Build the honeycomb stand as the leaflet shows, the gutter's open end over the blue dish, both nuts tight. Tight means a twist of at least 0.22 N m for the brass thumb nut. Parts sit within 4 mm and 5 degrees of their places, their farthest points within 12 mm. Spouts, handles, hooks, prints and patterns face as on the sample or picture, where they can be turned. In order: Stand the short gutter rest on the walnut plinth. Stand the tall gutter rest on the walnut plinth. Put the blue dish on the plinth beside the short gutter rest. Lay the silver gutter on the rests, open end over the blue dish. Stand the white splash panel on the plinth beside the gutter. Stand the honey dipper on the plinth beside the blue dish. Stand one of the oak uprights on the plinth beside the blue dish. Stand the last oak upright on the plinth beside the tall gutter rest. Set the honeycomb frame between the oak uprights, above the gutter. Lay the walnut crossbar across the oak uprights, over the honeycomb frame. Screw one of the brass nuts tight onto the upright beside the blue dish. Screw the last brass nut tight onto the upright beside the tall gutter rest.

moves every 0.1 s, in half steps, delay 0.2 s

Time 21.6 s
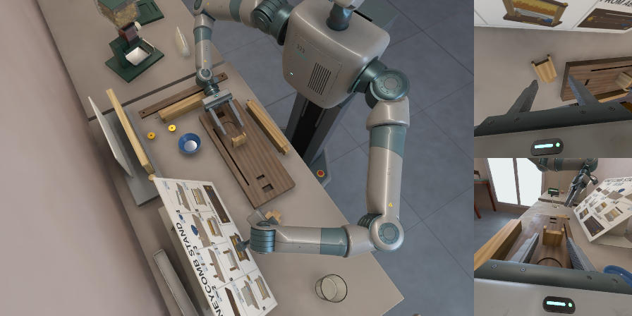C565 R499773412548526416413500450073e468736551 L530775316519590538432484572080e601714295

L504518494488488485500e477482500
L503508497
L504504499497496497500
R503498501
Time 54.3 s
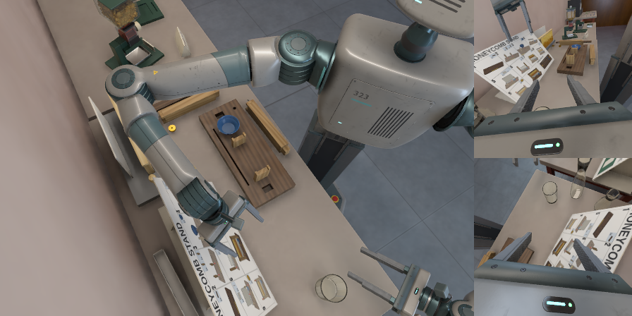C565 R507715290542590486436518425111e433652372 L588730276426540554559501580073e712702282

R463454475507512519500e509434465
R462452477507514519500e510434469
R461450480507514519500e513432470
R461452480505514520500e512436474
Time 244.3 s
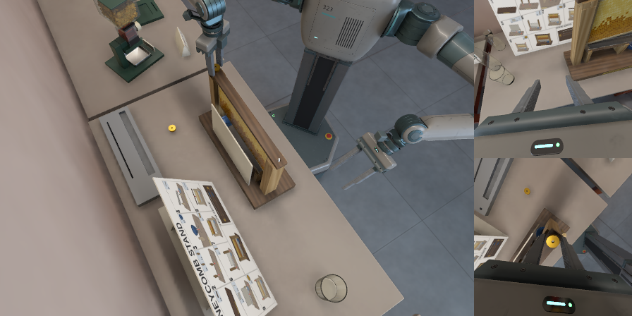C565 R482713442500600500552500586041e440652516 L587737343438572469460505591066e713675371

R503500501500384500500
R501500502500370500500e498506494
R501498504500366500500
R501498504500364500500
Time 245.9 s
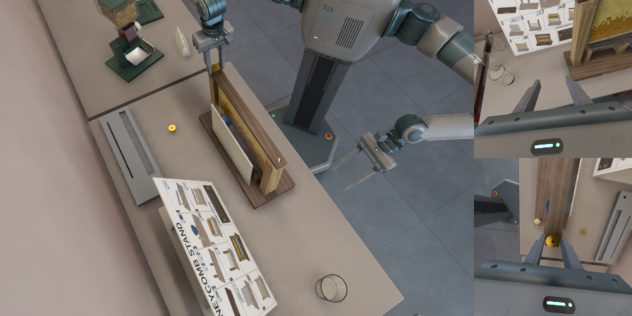C565 R482713442499600500418499443041e439656514 L587737343438572469460505591066e713675371

R503498501500406500500
R501498502
R501498502500482500500
hold
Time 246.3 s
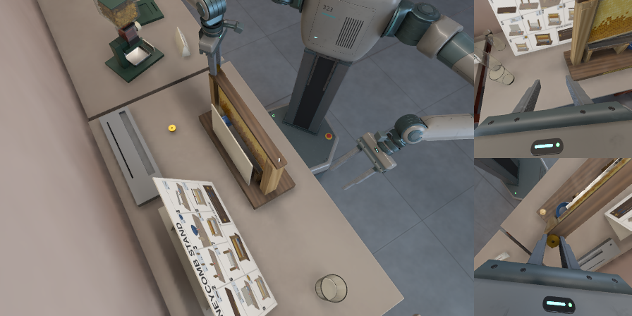C565 R482713442500600500471500404032e439657514 L587737343438572469460505591066e713675371

R501498502500500500492
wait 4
R503498503500546500500
R503498503500592500500
R503498503500630500500e501492497
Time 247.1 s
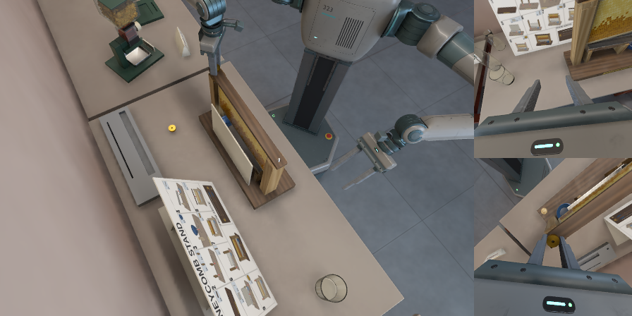C565 R482713442500600500472500404032e439658514 L587737343438572469460505591066e713675371

R503498501500644500500
R503498501500648500500
R501498502500650500500e502488499
R501498502500652500500
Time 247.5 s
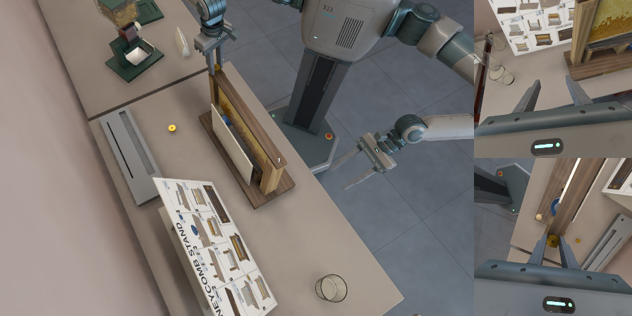C565 R482713442499600500418500443032e439657514 L587737343438572469460505591066e713675371

R501498502500652500500
R503498501500652500500e501490502
R503498501498650501500
R503498501498650501500
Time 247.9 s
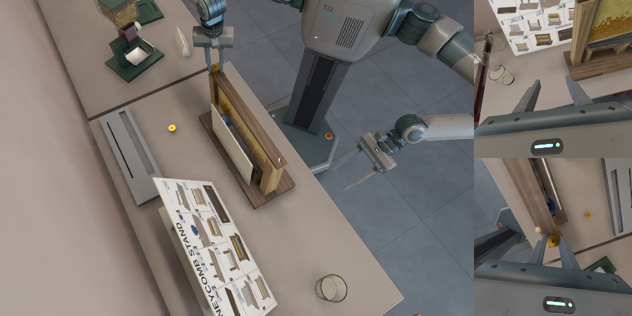C565 R482714442500600500401499512032e439655515 L587737343438572469460505591066e713675371

R501498502498650501500e503488501
R501498502498652501500
R501498502498652501500
R501498502498652501500e504486501
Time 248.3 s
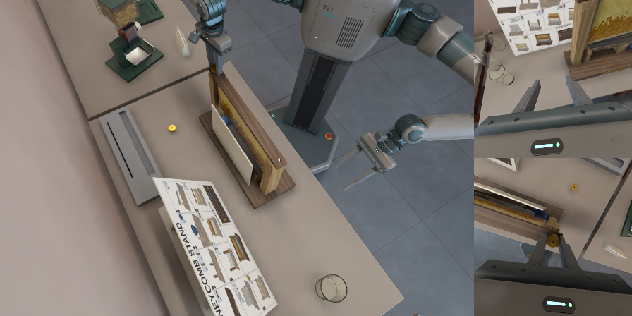C565 R482714442500600500451499587032e440653515 L587737343438572469460505591066e713675371

R501498502498646501500
R501498502498622501500
R501498502498590501500
R501498502500554500500
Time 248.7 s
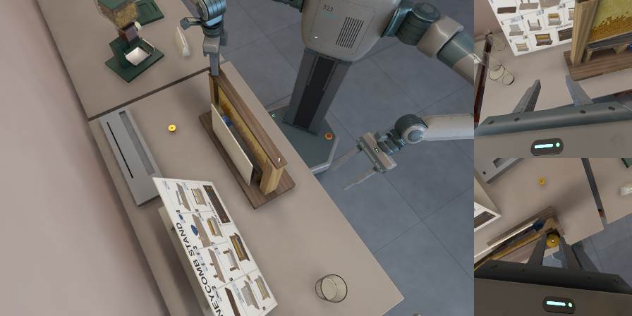C565 R482714442500600500531500595032e440652516 L587738343438572469460505591066e713675371

hold
hold
hold
hold
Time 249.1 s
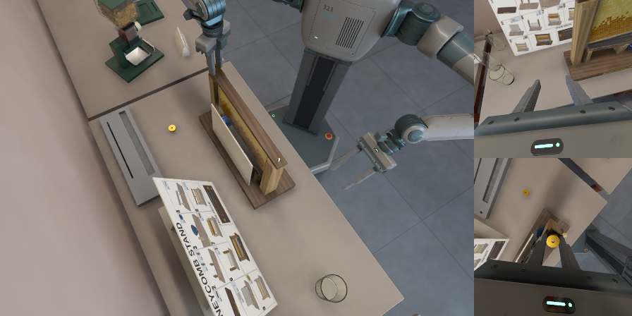C565 R482714442500600500558500581032e440652516 L587737343438572469460505591066e713675371

hold
R503496501500498500510
R503496501500488500509
R503496501500452500500
R501498502500414500500e499502496
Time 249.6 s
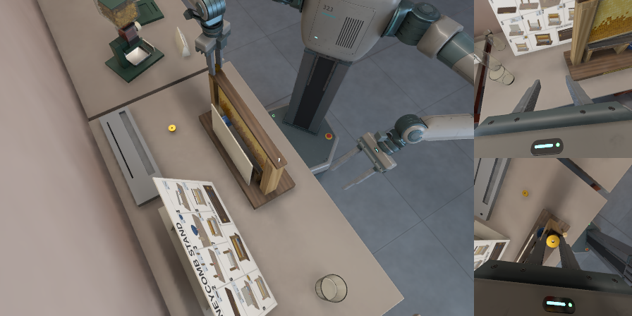C565 R482713442500600500558500581042e440652516 L587737343438572469460505591066e713675371

R501500504500384500500
R501500504500370500500
R501500504500366500500e499506496
R501498502500364500500
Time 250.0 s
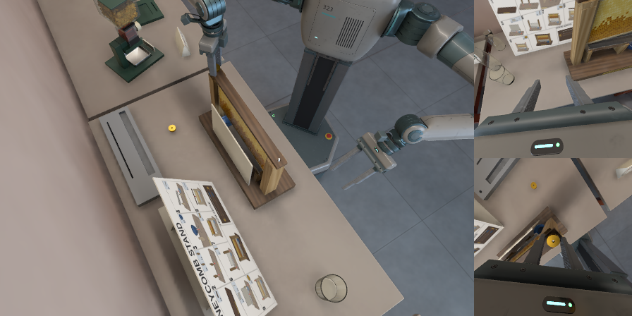C565 R482713442500600500517500599041e440653515 L587737343438572469460505591066e713675371

R501498502500364500500
R503498501500362500500
R501498502500362500500e497508497
R501498502499362498500
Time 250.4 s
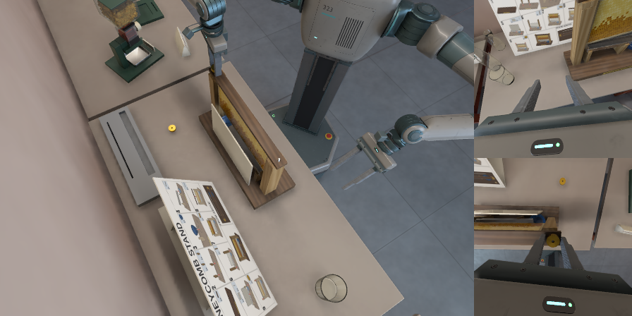C565 R482713442500600501445499583041e440654515 L587737343438572469460505591066e713675371

R501498502499364498500
R503498501500364500500e497506497
R503498501500364500500
R503498501500362500500
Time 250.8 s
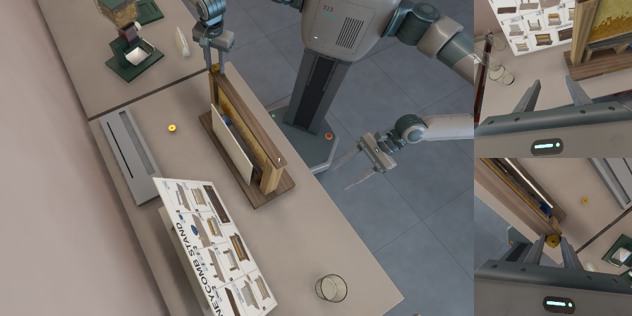C565 R482713442500600500403500522041e439656515 L587737343438572469460505591066e713675371

R501498502500362500500e499506496
R501498502500362500500
R501498504500364500500
R503498503500370500485e499504496
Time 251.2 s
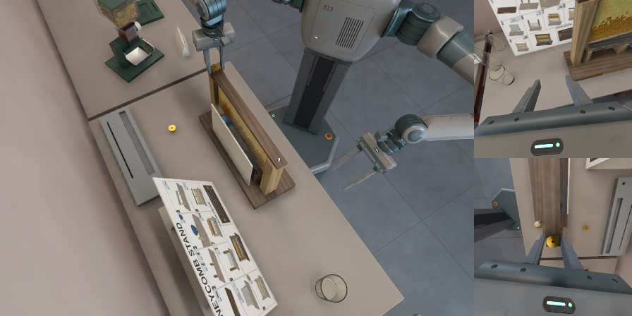C565 R482713442500600500414500449041e439657514 L587738343438572469460505591066e713675371

R503498503500408500500
hold
R501500502
R501500502500494500492
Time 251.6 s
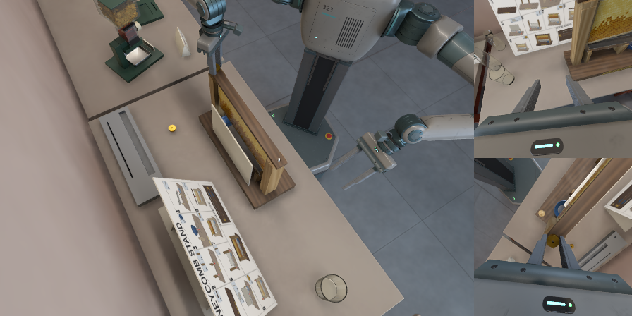C565 R482713442499600500461500408032e439657514 L587737344438572469460505591066e713675371

hold
hold
hold
hold
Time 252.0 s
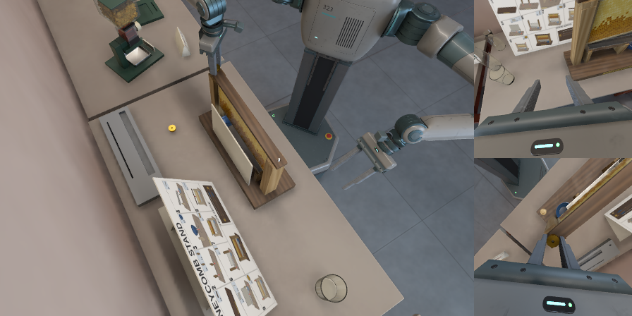C565 R482713442500600500466500406032e439657514 L588737343438572469460505591066e713675371

hold
R501500502500548500500
R501500502500594500500
R501500502500630500500e501492497
R501500502500644500500
R501500502500648500500
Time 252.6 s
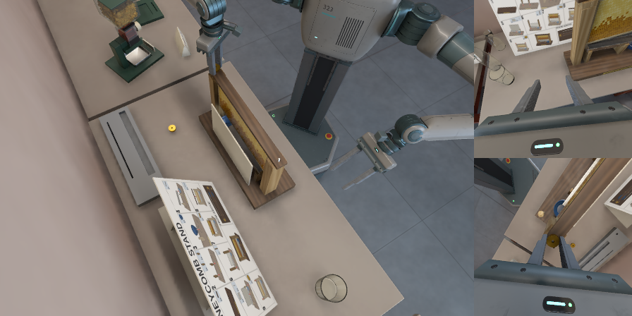C565 R482713442500600500433500426032e439657514 L588737343438572469460505591066e713675371

R503500501500650500500e502488499
R503498501500650500500
R503498501500652500500
R501498502500652500500e503488501
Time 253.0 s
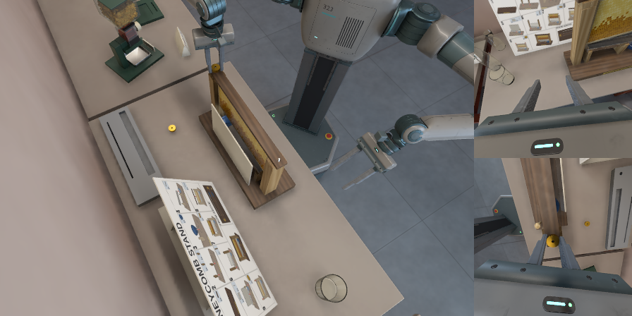C565 R482713442500600500400500498032e439655515 L587737344438572469460505591066e713675371

R503498501500652500500
R503498501500500500500
hold
hold
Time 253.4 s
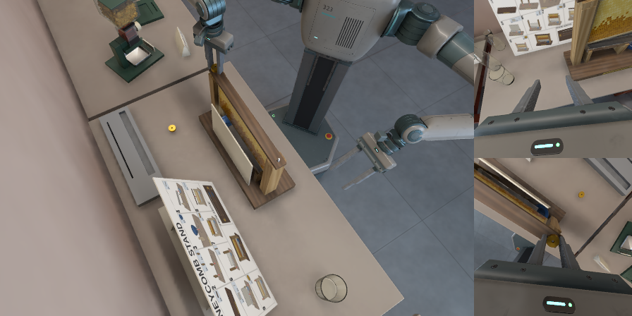C565 R482713442500600500423500564032e440654515 L587737344438572469460505591066e713675371

hold
hold
R503498501500492500500
R503498501500508500500
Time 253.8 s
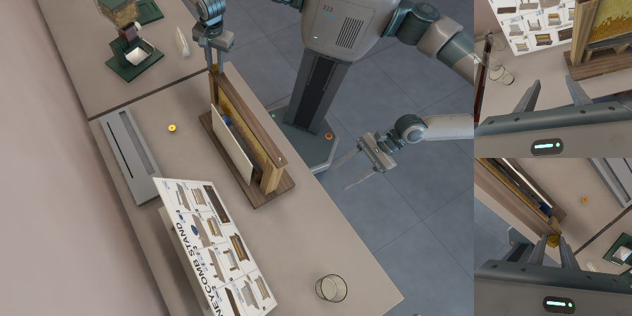C565 R482713442500600501409500540032e439655515 L587737344438572469460505591066e713675371

R503498501500520500500
R503498501500522500500
hold
hold
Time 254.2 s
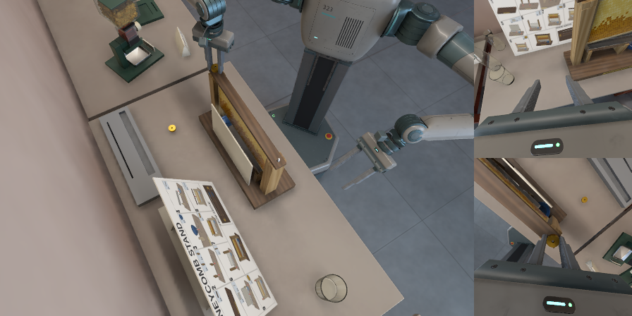C565 R482713442500600501411500545032e439655514 L587737344438572469460505591066e713675371

hold
hold
R503498501498506501513
hold
hold
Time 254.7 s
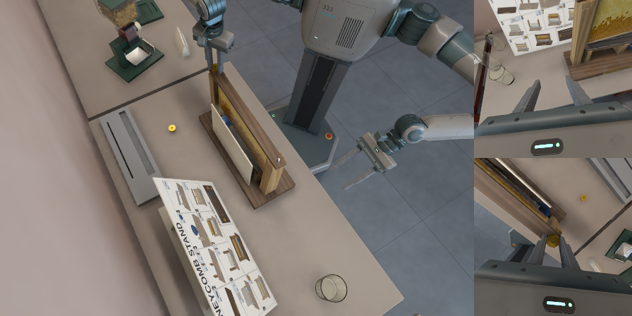C565 R482713442500600501412499547032e439655514 L587737344438572469460505591066e713675371

R501498502
R501498502500502500500
R501490502
R501482502
